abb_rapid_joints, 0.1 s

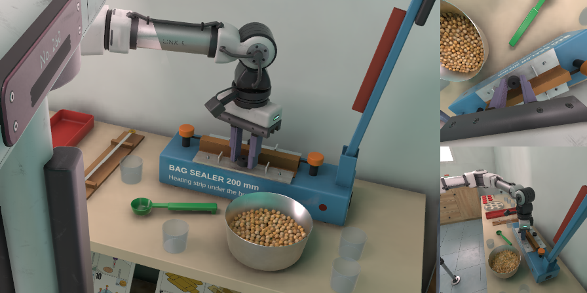R joints -6 93 94 90 -93 -86 129, 672 -354 95, 0 0 -100, 55 84 0, 28. Torso joints 606. Base. Camera -300 -310 710, 85 0 -52, 4 -100 7
MoveAbsJ [-5.6,93.0,94.2,90.1,-93.1,-85.7,128.8], vmax, fine, tool0;
g_MoveTo 27.7;
Set_torso [606.1];
Set_base [0.0,0.0,0.0];

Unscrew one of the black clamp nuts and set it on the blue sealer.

MoveAbsJ [-5.6,93.0,94.6,90.1,-93.0,-85.4,140.8], vmax, fine, tool0;
g_MoveTo 10.7;
Set_torso [609.1];
Set_base [0.0,0.1,0.0];
